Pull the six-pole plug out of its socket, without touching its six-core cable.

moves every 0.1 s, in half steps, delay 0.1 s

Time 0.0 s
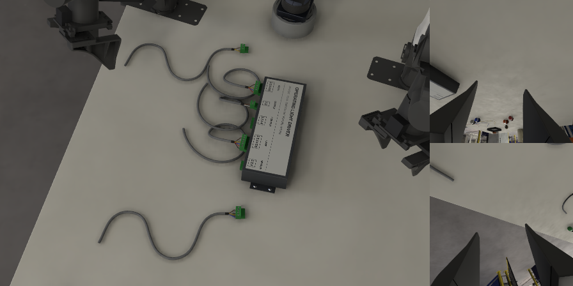C556 R449768480488592464552475419075 L590770423475593473561493421075

hold
R507500491498488501500
R517502475495470504500
R533502462494450507500
R553502451493428509500
R570502441491412510500
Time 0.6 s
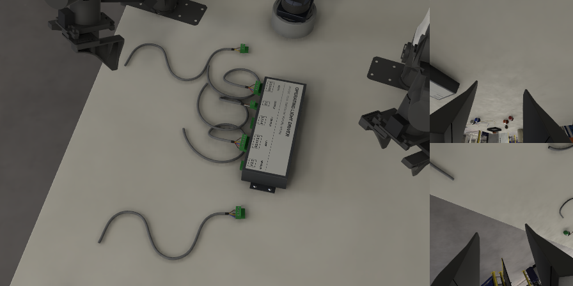C556 R451768478490592463560476424075 L590770423475593473561493421075

R583498436488400512500
R593496433484392513500
R600496435484390513500
R605498435484388513500
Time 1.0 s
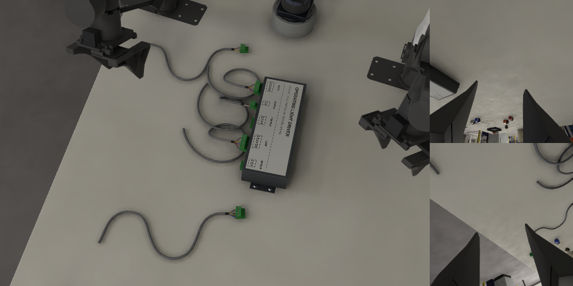C556 R462770472503592460587478456075 L590770423475593473561493421075

R607498436484388513473
R607498440484388513500
R609500450488386512500
R608500453489386514500
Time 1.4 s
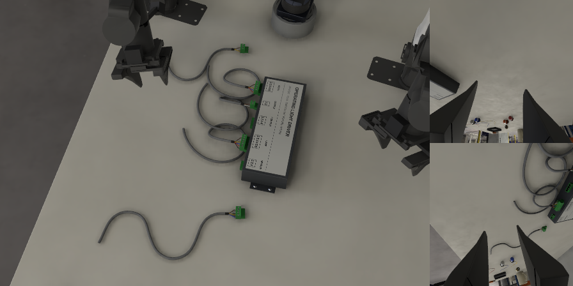C556 R477770465517591461598483503048 L590770423475593473561493421075

R606502454488386512500
R605506457490386511500
R604510459490386511500
R604516459490386511500
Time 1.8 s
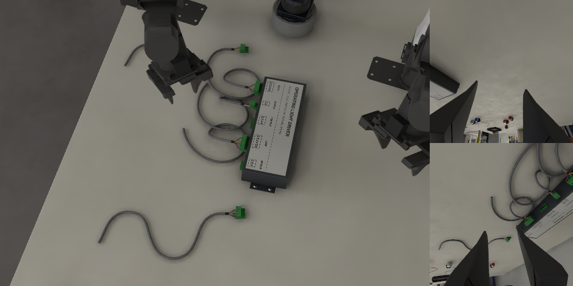C556 R494771457531590469583491556048 L590770423475593473561493421075

R607522460491388508500
R603530462492394508500
R595536468493404505500
R580542474497418503500
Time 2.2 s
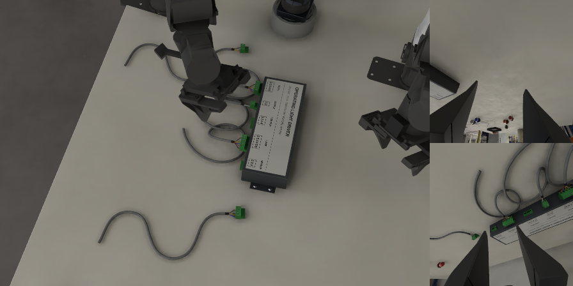C556 R507773451538590479553498585048 L590770423475593473561493421075

R565544485501434502500
R550540489502450499500
R538534492502464499500
R526526495504474498500
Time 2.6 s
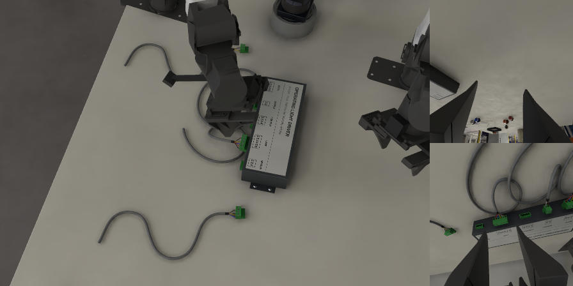C556 R516779448541591490525500597048 L590770423475593473561493421075

hold
hold
hold
R512508502
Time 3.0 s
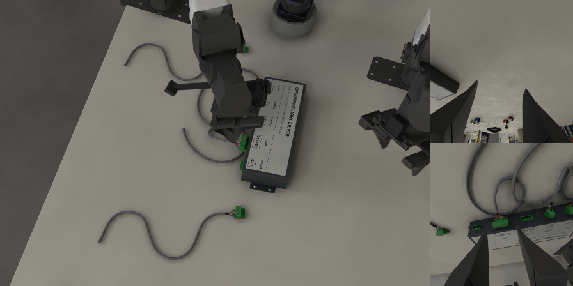C556 R517781447541591492520500598048 L590770423475593473561493421075

R513528499503500501500
R511548495502506506500
R515560494
R517570493501506508500
R514570498
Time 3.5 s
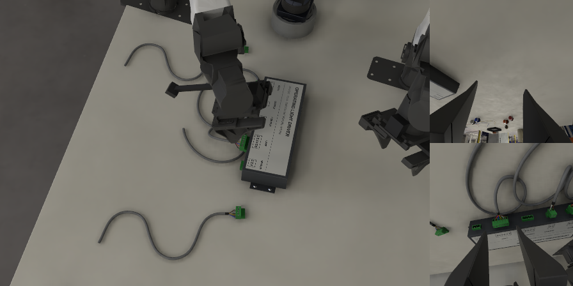C556 R518783447541591491521500598048 L590770423475593473561493421075

R513560499503504507500
R511546500
R509534500504502505500
hold
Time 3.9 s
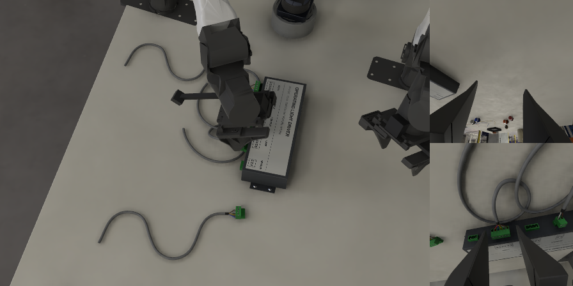C556 R520788447539592492522500598048 L590770423475593473561493421075

hold
R502524506
hold
R503516503502502504500
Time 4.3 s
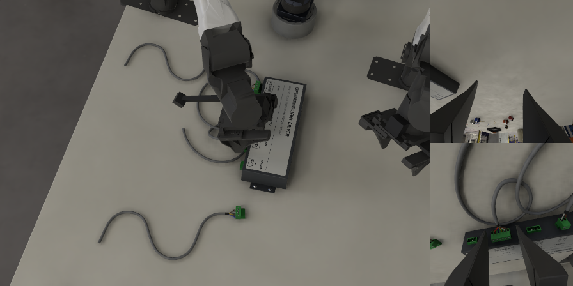C556 R520790447538592492522499598048 L590770423475593473561493421075

R503498497496502502500
R503480492492502501500
R503478492491502500500
R503476492491502500460
R503478492491500500460
R504478494491500500463
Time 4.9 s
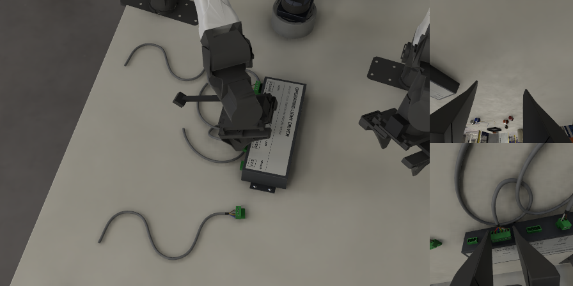C556 R520789446538592491523500597030 L590770423475593473561493421075

hold
R501480497494500501500
R477482501498500510500
R450484504502498519500
R429482507503492527500
R416480512504484533500
R410476513504474535500
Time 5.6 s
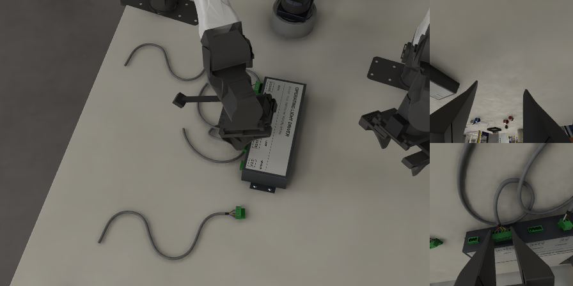C556 R519789446537593491521501598030 L590770423475593473561493421075

R406474515503468536500
R400474515505484537500
R396476517505504537500
R391476519508526538500
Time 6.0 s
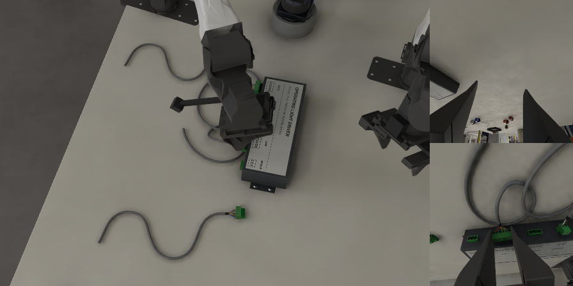C556 R518789446536593493512502599030 L590770423475593473561493421075

R387476521508542538500
R381476521509558540500
R376476521509570540500
R372476521507580541500
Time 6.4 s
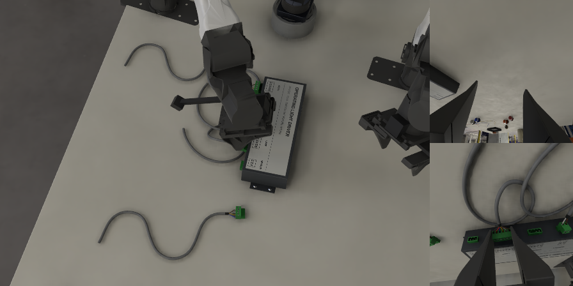C556 R518789446535593492521500598030 L590770423475593473561493421075

R369476520505580541500
R373476518505558541500
R378476516505532541500
R385474515505506541500
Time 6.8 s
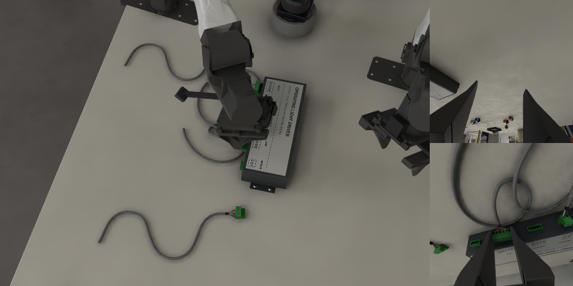C556 R517790446535593489535498594030 L590770423475593473561493421075

R390474513504488540500
R396474512503472538500
R403474512503460536500
R410474513502452534500
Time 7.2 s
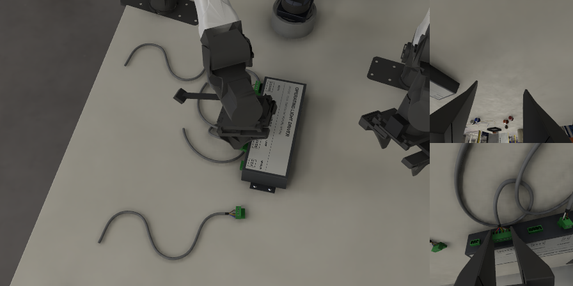C556 R517790446535593490527500596030 L590770423475593473561493421075

R414474513503452532500
R411474517505474531500
R406474519507500532500
R402474521508526534500
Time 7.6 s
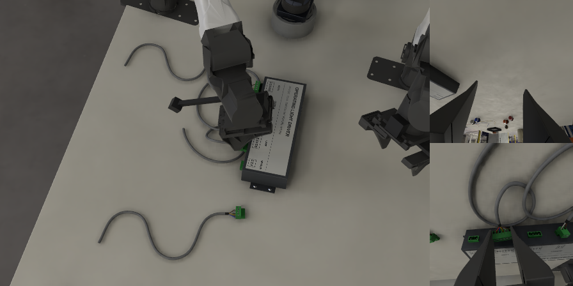C556 R517789446534594493509504600030 L590770423475593473561493421075

R396474521510544533500
R392474523511558535500
R386476523509568535500
R383476522509576535500
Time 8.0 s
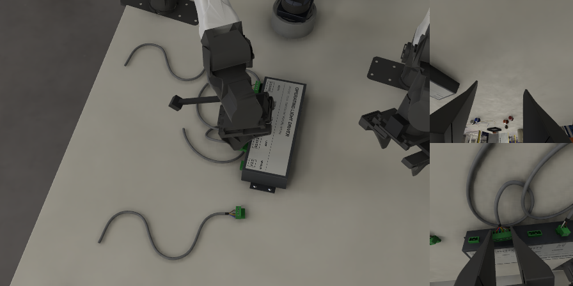C556 R517789446534594492519501598030 L590770423475593473561493421075

R381476521507578536500
R382476520505568537500
hold
R467482514
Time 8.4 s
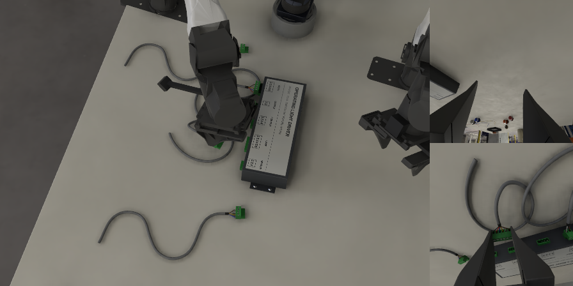C556 R504788447519597488544502590030 L590770423475593473561493421075

hold
hold
R496486506497498497500
R501486502492490491500
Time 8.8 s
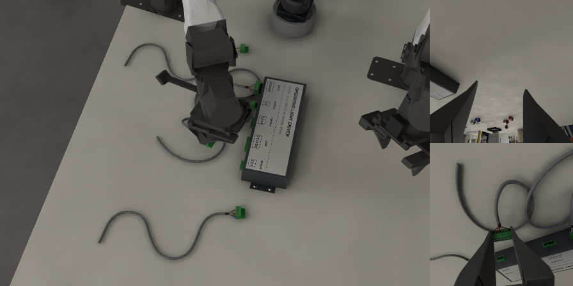C556 R502788448516598487549504587030 L590770423475593473561493421075

R505488496489482485500
R510488489484476479500
R511490484483474475500
R508494488483476475500
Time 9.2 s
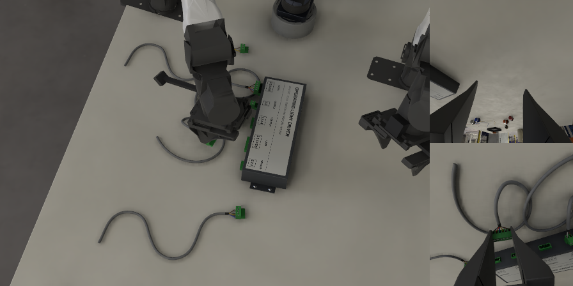C556 R502789448521597487544502590030 L590770423475593473561493421075

R504500494486478478500
R500508500488482481500
R497524503494486485500
R496538506500492491500
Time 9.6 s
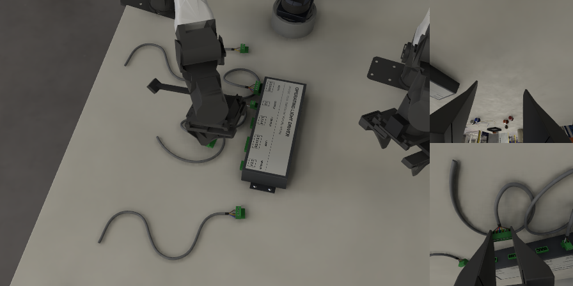C556 R502792449529595487537502593030 L590770423475593473561493421075

R495538504502494495500
R499530503503496497500
R501528502
hold
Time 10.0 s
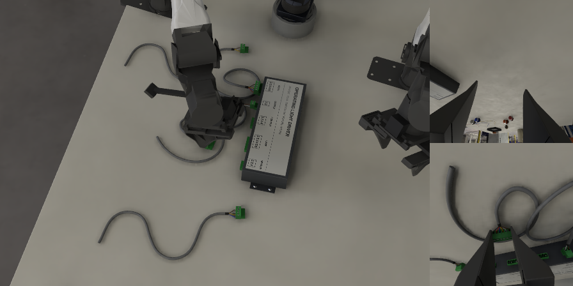C556 R502794450530594487535501593030 L590770423475593473561493421075

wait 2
R497512503504500498500
R496502502500500500514
R496500502
hold
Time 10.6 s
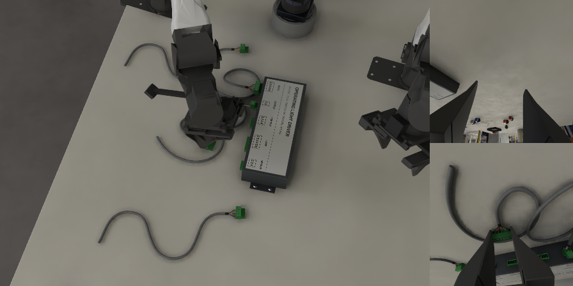C556 R502795449530594487535501594044 L590770423475593473561493421075

hold
R496498502
R494476502
R495452504501498497500
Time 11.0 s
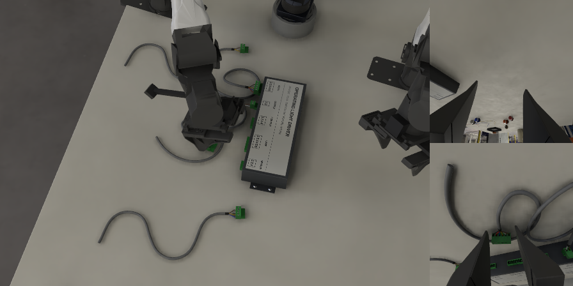C556 R502795449530594487535501594044 L590770423475593473561493421075

R492428508
R491402508501496497500
R487374506
R486358508496498495500
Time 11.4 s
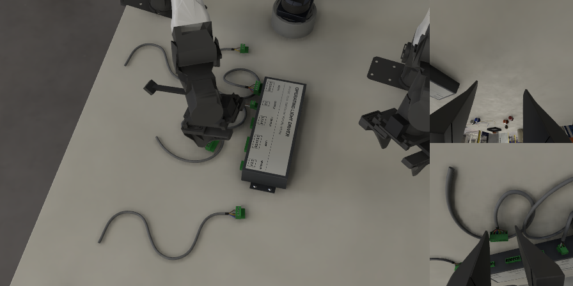C556 R501790450530595490535499594044 L590770423475593473561493421075

R484358503491498495500
R485376500491498495500
R488410503494498496500
hold
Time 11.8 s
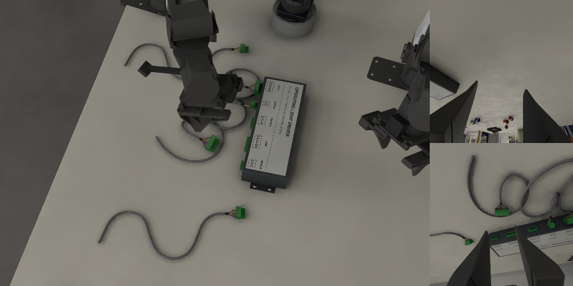C556 R499773448531594485535504594044 L590770423475593473561493421075

hold
hold
R498478505
hold
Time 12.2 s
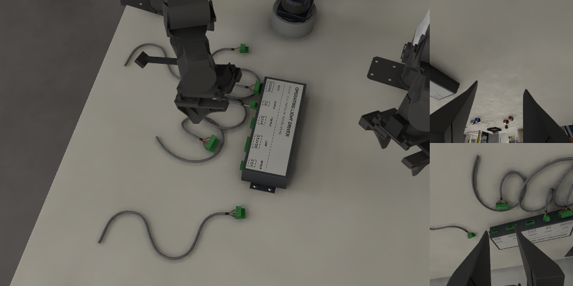C556 R499770449530594486535503594044 L590770423475593473561493421075

hold
hold
hold
hold
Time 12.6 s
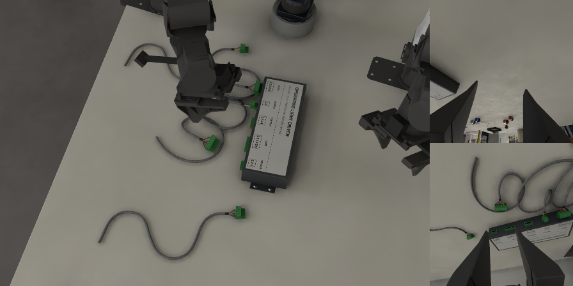C556 R498770450530594487535502594044 L590770423475593473561493421075

hold
hold
hold
hold
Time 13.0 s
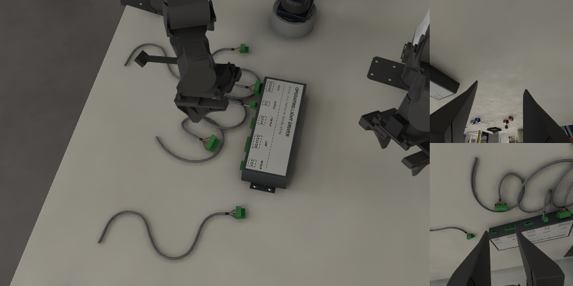C556 R498770450530594487535502594044 L590770423475593473561493421075

done
